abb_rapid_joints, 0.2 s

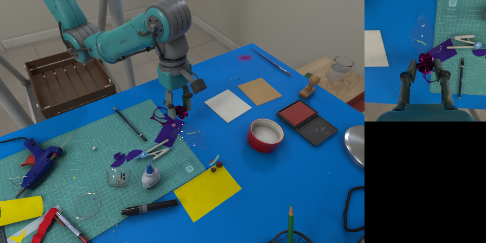R joints -19 24 99 -1 -114 14, 878 200 72, 16 4 -99, 8 -100 -3, 38. Camera 1226 -34 510, -53 37 -76, 55 84 3
MoveAbsJ [-19.5,24.0,99.3,-1.1,-113.7,14.4], vmax, fine, tool0;
g_MoveTo 38.2;

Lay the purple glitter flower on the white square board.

MoveAbsJ [-23.4,27.3,93.9,-0.6,-113.8,19.3], vmax, fine, tool0;
g_MoveTo 36.1;
